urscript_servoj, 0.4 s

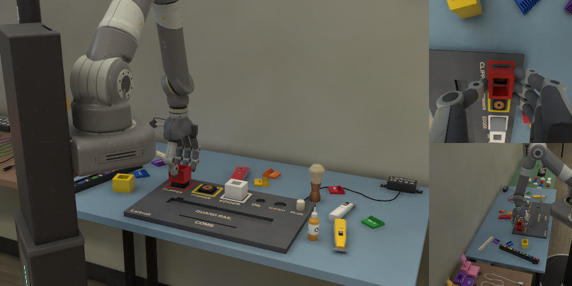R joints -40 39 0 126 -6 18 1, 375 271 79, 0 0 -100, 80 60 0, 45, tips 0 -34 175, 30 34 178, 0 34 178, -30 34 177. Torso joints 864. Base. Camera -284 -1195 732, 45 83 -33, 88 -47 0
servoj([-0.7065, 0.6843, 0.0060, 2.1929, -0.1010, 0.3086, 0.0153])
rq_move(179)
set_thumb([0.000, -0.034, 0.175])
set_index([0.030, 0.034, 0.178])
set_middle([0.000, 0.034, 0.178])
set_ring([-0.030, 0.034, 0.177])
set_torso([0.864])
set_base([0.000, 0.000, 0.0000])

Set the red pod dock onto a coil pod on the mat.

servoj([-0.7173, 0.7043, -0.0021, 2.2028, -0.0782, 0.2547, 0.0484])
rq_move(204)
set_thumb([0.000, -0.023, 0.172])
set_index([0.030, 0.029, 0.177])
set_middle([0.000, 0.028, 0.177])
set_ring([-0.030, 0.029, 0.177])
set_base([0.000, 0.000, 0.0001])
